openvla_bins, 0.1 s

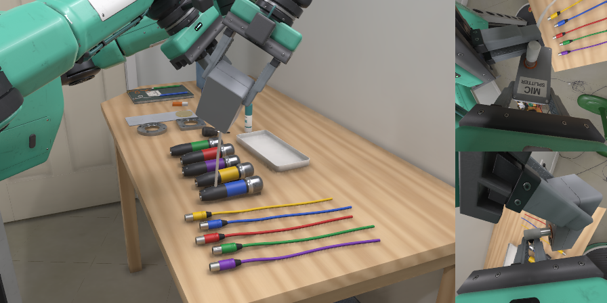R 2 -126 767, 60 69 40, -51 71 -48, 12. L 2 -102 678, -53 81 24, 83 55 -5, 64. Camera 535, 0 -91 -40

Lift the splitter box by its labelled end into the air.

128 129 128 128 128 128 1 128 128 128 128 128 128 125
